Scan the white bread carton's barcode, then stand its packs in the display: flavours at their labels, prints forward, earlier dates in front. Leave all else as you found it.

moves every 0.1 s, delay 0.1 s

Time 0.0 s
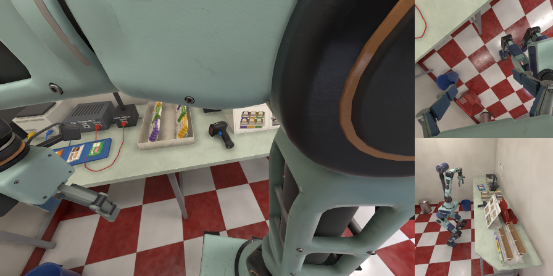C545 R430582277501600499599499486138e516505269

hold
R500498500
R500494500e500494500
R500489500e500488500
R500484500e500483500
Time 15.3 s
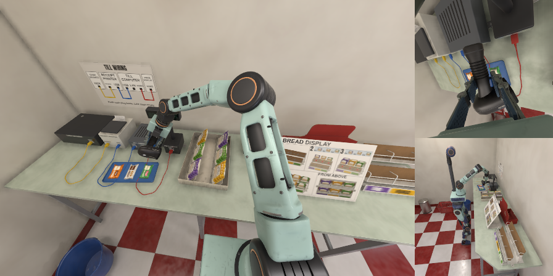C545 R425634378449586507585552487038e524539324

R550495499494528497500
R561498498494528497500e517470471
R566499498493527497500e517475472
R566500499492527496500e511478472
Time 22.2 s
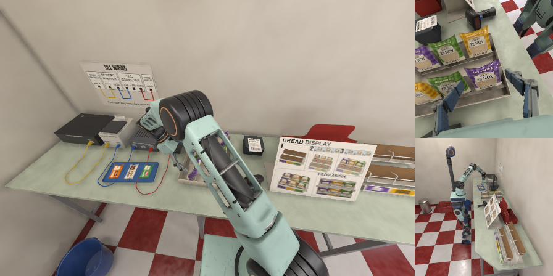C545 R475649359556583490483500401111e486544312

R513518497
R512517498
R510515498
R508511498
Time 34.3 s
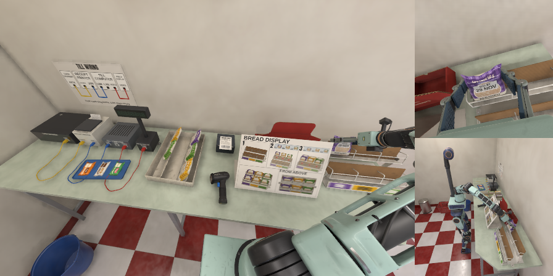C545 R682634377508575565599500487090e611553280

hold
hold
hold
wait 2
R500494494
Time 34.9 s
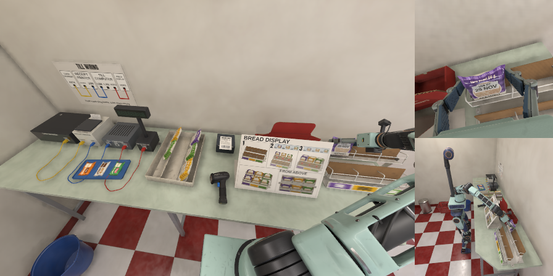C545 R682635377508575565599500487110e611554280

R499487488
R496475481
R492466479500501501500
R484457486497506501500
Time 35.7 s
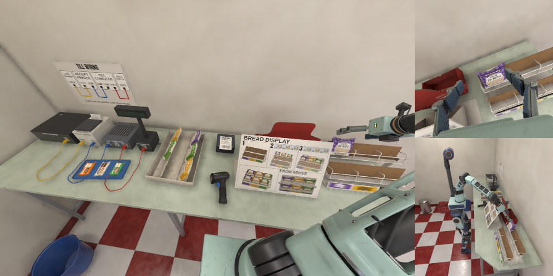C545 R671609370516579559596501473110e595529276

R448466517492515503500
R441477515493515504500
R437487514493515505500
R437494512494514505500
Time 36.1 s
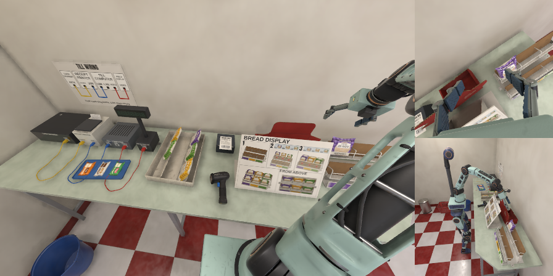C545 R649594377524586546587501451110e572516284

R435496512494513504500e467489504
R434497511494512504500e471492504
R435498511495511504500e474496506
R435499511495512504500
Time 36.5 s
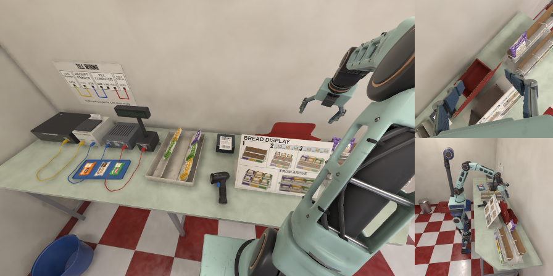C545 R621592382527590533575502434110e557511286

R435500510495512505500
R436502509495512505500
R435505508495512505500
R435506507495512505500
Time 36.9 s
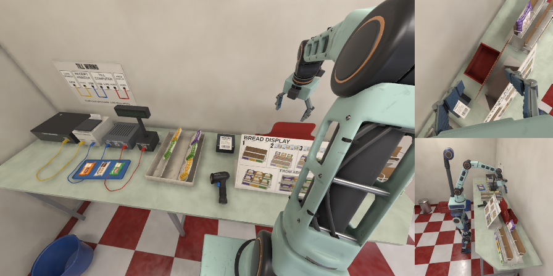C545 R593592387526594522562501422110e547511290

R434508506495512505500
R436509505497511505500
R436512504498510505500
R436513503499510505500
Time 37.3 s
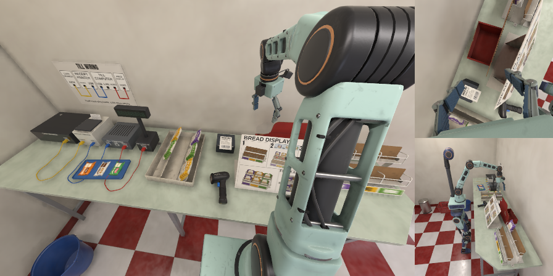C545 R564595389522597512547500412110e539513295

R435515503499510505500
R437517501498509505500
R438518500498509505500
R438519500499510505500
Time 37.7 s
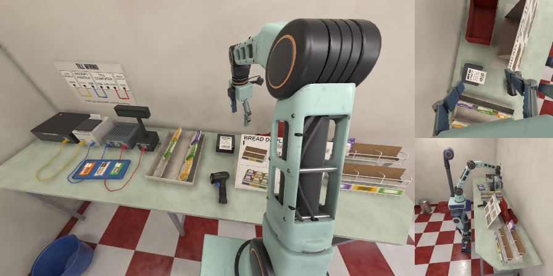C545 R536602391517598507533501406110e531516300

R436520500499510505500
R437521500499510506500
R438521500499510506500
R438521501499510506500
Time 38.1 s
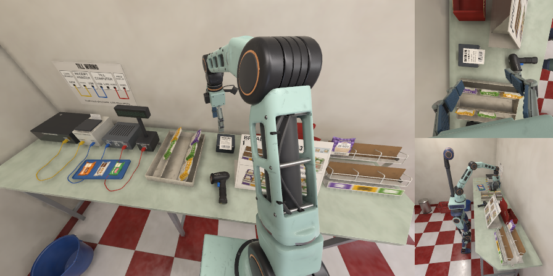C545 R509610391511599503518501402110e522521306

R437522501499510505500e480518516
R438522501500509505500
R440522502500508505500
R439524502501508505500
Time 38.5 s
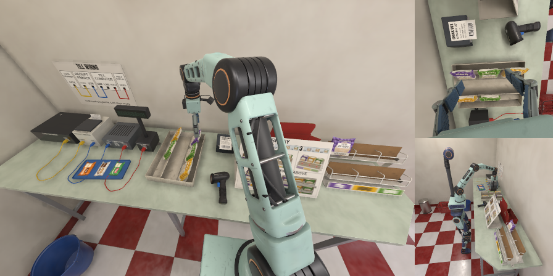C545 R482620391504600500503500400110e512529313

R439525503501509505500
R440524503501509505500
R443525504501508505500
R454530503501506504500
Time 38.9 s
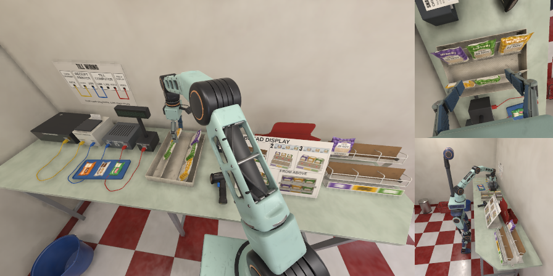C545 R455630393497600500490500401110e500542319

R469533502501504503500
R485529502501502502500
R496521501
R500510501
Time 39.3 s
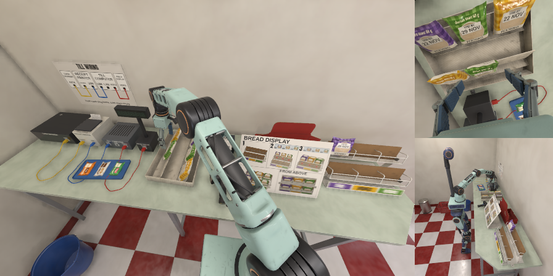C545 R440644393494600500483499401110e491554322

R501503501
hold
R500500500
R500501500
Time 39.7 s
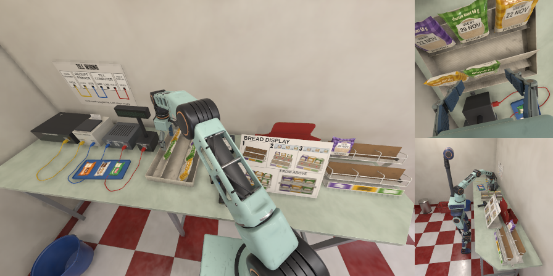C545 R440646394493600501483500401110e491554322

R502507499
R505514499
R507520499
R508523498
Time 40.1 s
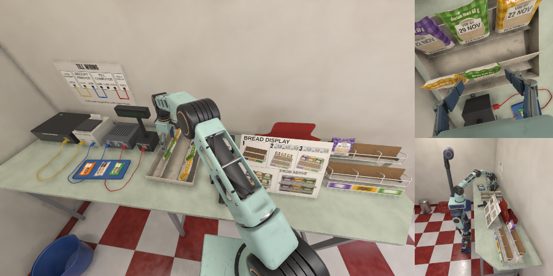C545 R441650394493600501483500401110e492555322

R507521498
R506516499
R504509500
hold
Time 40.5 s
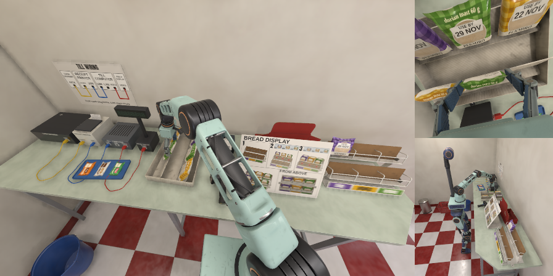C545 R444659393493600501483500401110e492556323

hold
R500499500500501500480
hold
hold
